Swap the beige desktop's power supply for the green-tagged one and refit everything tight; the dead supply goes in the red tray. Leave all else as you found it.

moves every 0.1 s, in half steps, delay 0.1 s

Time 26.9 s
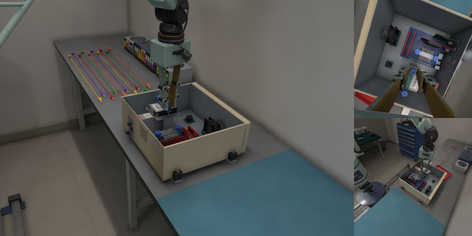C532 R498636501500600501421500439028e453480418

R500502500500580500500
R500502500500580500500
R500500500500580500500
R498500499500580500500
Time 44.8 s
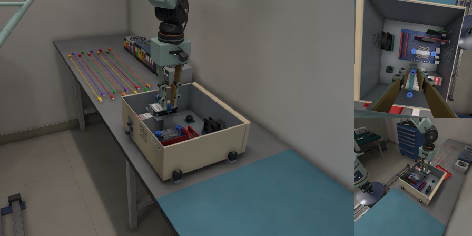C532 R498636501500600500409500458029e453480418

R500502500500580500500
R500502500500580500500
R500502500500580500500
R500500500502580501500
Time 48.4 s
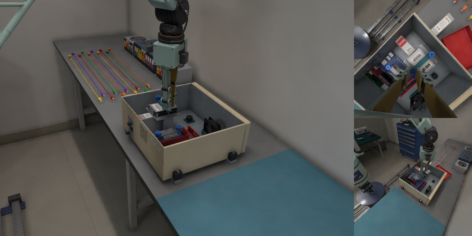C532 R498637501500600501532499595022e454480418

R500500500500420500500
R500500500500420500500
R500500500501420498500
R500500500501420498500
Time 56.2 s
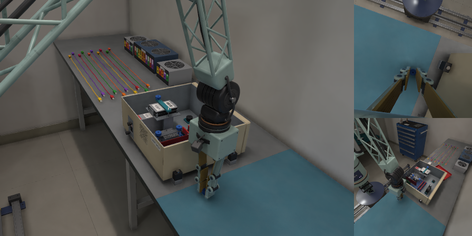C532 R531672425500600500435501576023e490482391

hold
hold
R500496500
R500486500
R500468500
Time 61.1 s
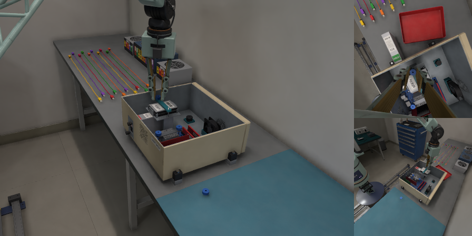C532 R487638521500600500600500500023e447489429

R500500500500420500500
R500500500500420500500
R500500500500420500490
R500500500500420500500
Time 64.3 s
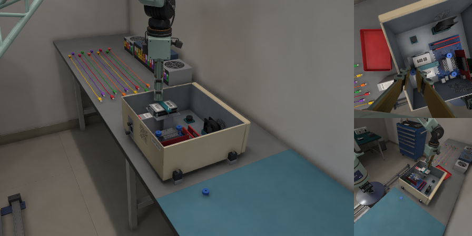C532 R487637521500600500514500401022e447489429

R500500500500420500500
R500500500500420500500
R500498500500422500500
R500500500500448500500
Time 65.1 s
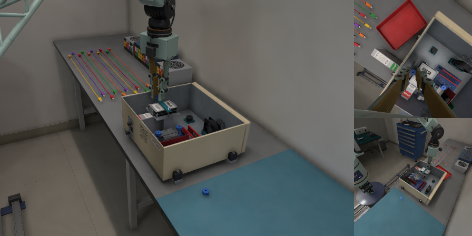C532 R487637521500600500583500444022e447490429

R500500500500568500506
R500500500500580500500
R500500500500580500500
R500498500500580500500
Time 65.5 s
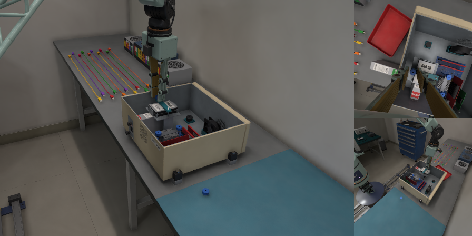C532 R487637521500600500555500417031e447489429

R500498500500580500500
R500500500500580500500
R500502500500580500500
R500500500500580500500
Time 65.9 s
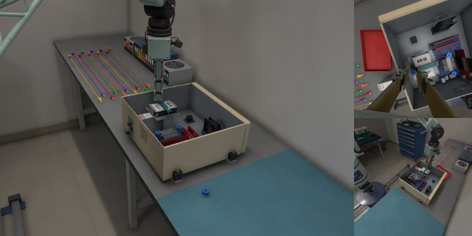C532 R487637521500600500498500400028e447489429

R500500500500580500500
R500500500500580500500
R500500500500580500500
R500500500500580500500
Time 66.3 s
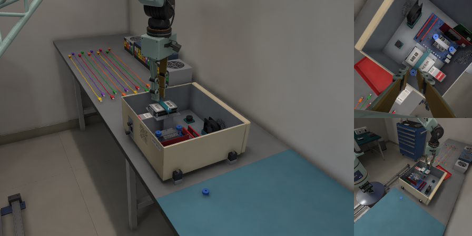C532 R487637521500600500441500419028e447489429

R500500500499580502500
R500500500499580502500
R500500500500580500500
R500500500500580500500
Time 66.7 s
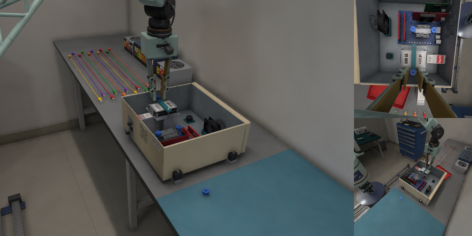C532 R487637521500600500406500467028e447489429

R500500500500580500500
R500500500500580500500
R498500499500580500500
R500500500500580500500
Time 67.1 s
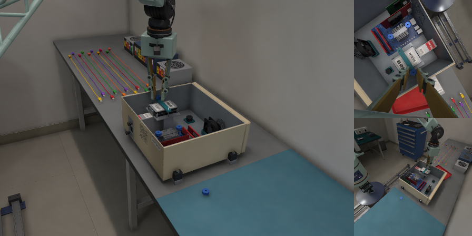C532 R487637521500600500404500527028e447489429

R500500500500580500500
R500500500500580500500
R500500500500578500500
R500500500502578501500
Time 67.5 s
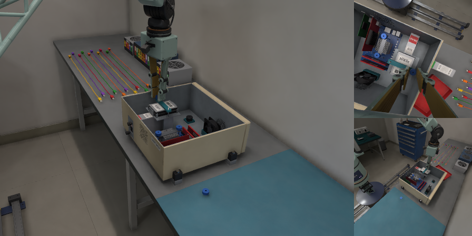C532 R487637521500600500436500577028e447489429

R500500500501580503500
R500500500499580502500
R502500501500580500500
R500500500500580500500
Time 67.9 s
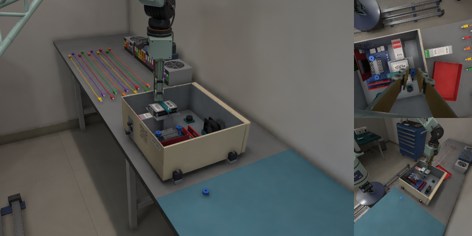C532 R487637521500600501491499600028e447489429

R500498500500580500500
R500500500500580500500
R498500499500580500500
R500500500500580500500
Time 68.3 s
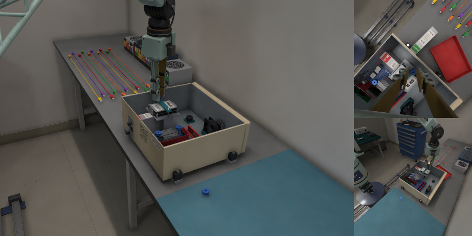C532 R487637521500600501549500587028e447489429

R500500500499580502500
R500500500499580502500
R500500500500580500500
R500500500500580500500
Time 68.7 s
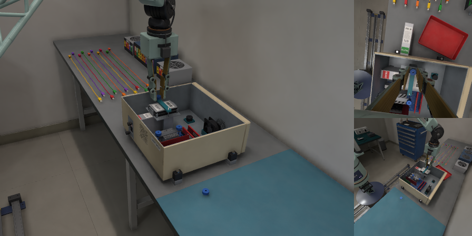C532 R487637521500600500590500543028e447489429

R500500500500580500500
R500500500500576500489
R500500500500526500500
R500500500500460500500
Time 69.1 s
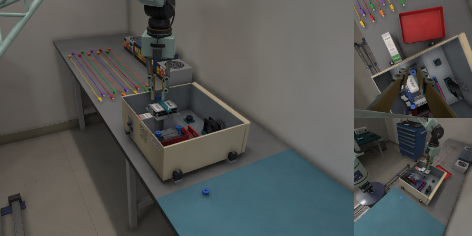C532 R487637521500600500599500485028e447489429

R500500500500426500500
R500500500500420500500
R500500500500420500500
R500500500500420500500
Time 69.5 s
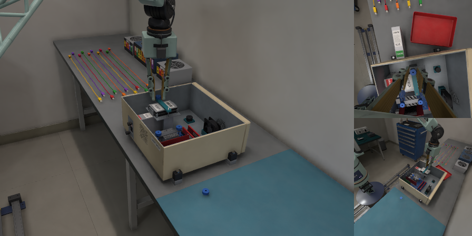C532 R487637521500600500596500527028e447489429

R500500500500420500500
R500500500501420498500
R500500500501420498491
R500500500500420500500
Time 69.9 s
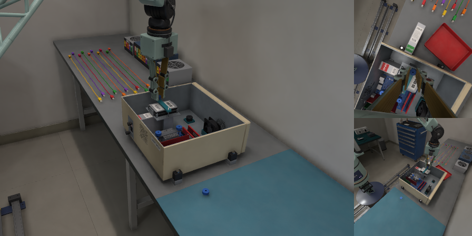C532 R487637521500600500563500577022e447489429

R500500500500420500500
R500500500500420500500
R500500500500420500500
R500500500500420500500
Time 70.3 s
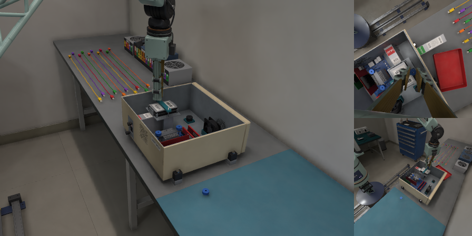C532 R487637521500600500508500600022e447489429

R500500500501420498500
R500500500501420498500
R500500500500420500500
R500500500500420500500
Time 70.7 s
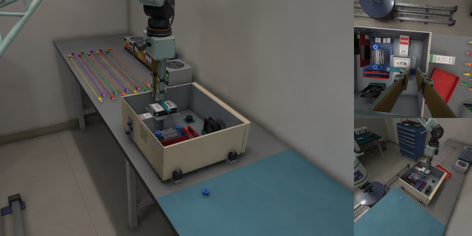C532 R487637521500600501443500582022e447489429

R500500500500420500500
R500500500500420500500
R500500500500420500500
R500500500500420500500
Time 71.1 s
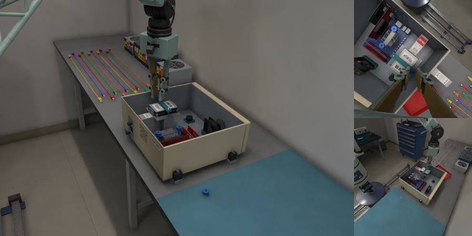C532 R487637521500600500410500543022e447489429

R500500500501420498500
R500500500501420498500
R500500500500420500500
R500500500500420500500
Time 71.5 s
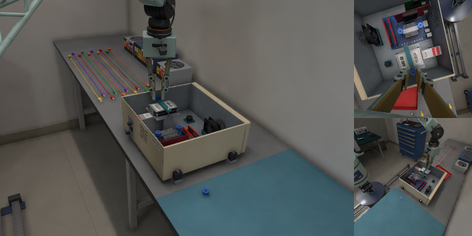C532 R487637521500600501401500483022e447489429

R500500500501420498500
R500500500501420498500
R500500500501420498500
R500500500500420500500
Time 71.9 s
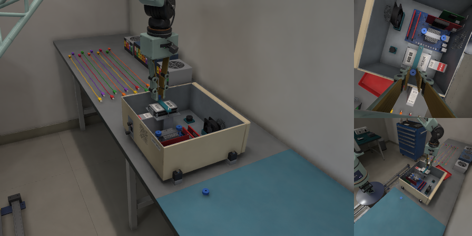C532 R487637521500600500428500430022e447489429

R500500500500420500500
R500500500501420498500
R500500500501420498500
R500500500500420500500
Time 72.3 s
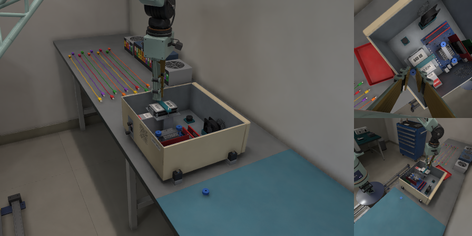C532 R487637521500600500481500402022e447489429

R500500500500420500500
R500500500500420500500
R500500500500420500500
R500500500500420500500
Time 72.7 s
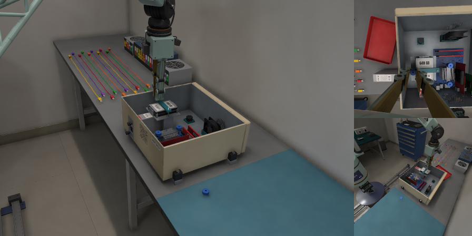C532 R487637521500600500540500408022e447489429

R500500500500422500500
R500500500500442500500
R500500500500472500500
hold
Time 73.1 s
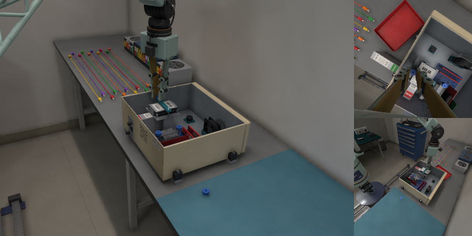C532 R487637521500600500582500442022e447489429

hold
R500500500500534500510
R500500500500568500506
R500500500500582500500
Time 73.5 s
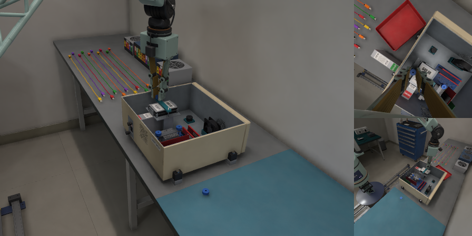C532 R487637521500600500578500437022e447489429

R500500500500582500500
R500500500500580500500
R500500500500580500500
R500500500500580500500
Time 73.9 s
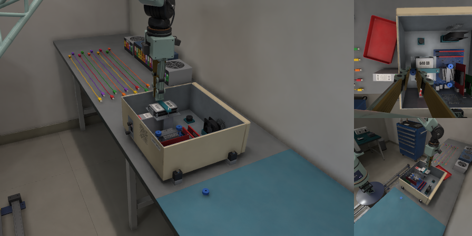C532 R487637521500600500528500404022e447489429

R500500500500580500500
R500500500500580500500
R500500500502580501500
R500500500502580501500
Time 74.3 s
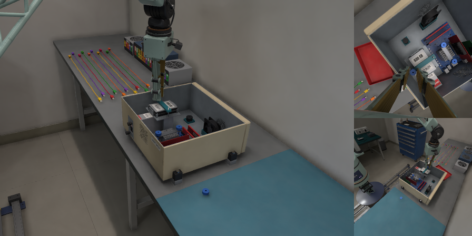C532 R487637521500600500468500405028e447489429

R500500500499580502500
R500500500499580502500
R500500500500580500500
R500498500500580500500
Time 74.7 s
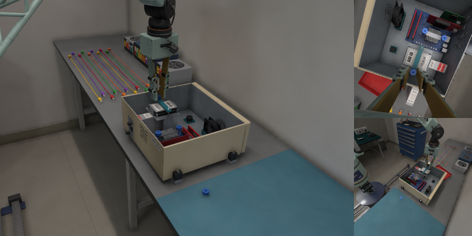C532 R487637521500600501420500441028e447489429

R500500500500580500500
R500502500499580502500
R498500499499580502500
R500500500500578500500
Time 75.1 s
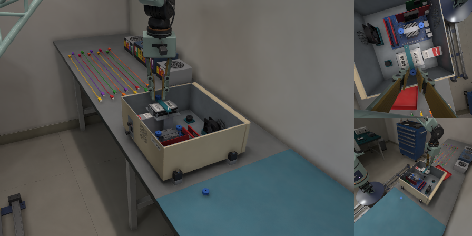C532 R487637521500600501400500497028e447489429

R500500500500580500500
R500500500500580500500
R500502500500580500500
R500500500500580500500
